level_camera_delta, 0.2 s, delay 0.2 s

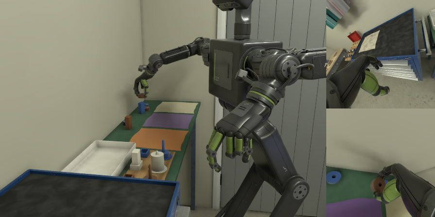R -133 392 1663, 1 100 0, -77 0 64, 41, tips 15 17 124, 24 72 125, 6 73 125, -10 43 56, -22 42 51. L 142 294 593, -1 100 -1, 91 1 42, 64, tips 15 -7 125, 24 -86 125, 6 -86 125, -10 -40 66, -22 -39 60. Base. Camera 532, -1 28 96, 100 2 0

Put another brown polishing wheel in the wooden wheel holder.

R488498398500479499485t502515498i499493499m500493498r500500500l501499501 Lt500500500i500500500m500500500r500500500l500500500 B500500500
